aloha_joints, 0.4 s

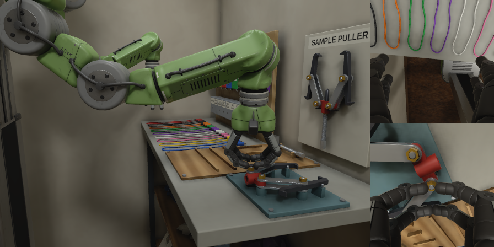R joints 17 -11 50 68 139 134 -35, 487 -283 43, 7 13 -99, -87 49 0, 8, tips 19 -12 130, 18 12 130, -18 6 130, -18 -6 130. L joints 27 -32 79 69 65 -154 129, 393 355 119, 0 0 -100, 0 -100 0, 126, tips 18 74 147, 18 -74 147, -18 -74 147, -18 74 147. Torso joints 788. Base. Camera 153 -828 259, 30 94 -18, 95 -31 -1
[0.467, -0.558, 1.370, 1.198, 1.142, -2.693, 2.246, 1.00, 0.018, 0.074, 0.147, 0.018, -0.074, 0.147, -0.018, -0.074, 0.147, -0.018, 0.074, 0.147, 0.296, -0.184, 0.870, 1.194, 2.429, 2.337, -0.608, 0.06, 0.019, -0.012, 0.130, 0.018, 0.012, 0.130, -0.018, 0.006, 0.130, -0.018, -0.006, 0.130, 0.788, 0.000, 0.000, 0.000]

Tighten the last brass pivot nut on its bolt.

[0.467, -0.559, 1.371, 1.198, 1.142, -2.693, 2.247, 1.00, 0.018, 0.074, 0.147, 0.018, -0.074, 0.147, -0.018, -0.074, 0.147, -0.018, 0.074, 0.147, 0.294, -0.178, 0.840, 1.230, 2.432, 2.321, -0.442, 0.00, 0.019, -0.006, 0.127, 0.018, 0.002, 0.126, -0.018, 0.001, 0.126, -0.018, -0.002, 0.127, 0.788, 0.000, 0.000, 0.000]
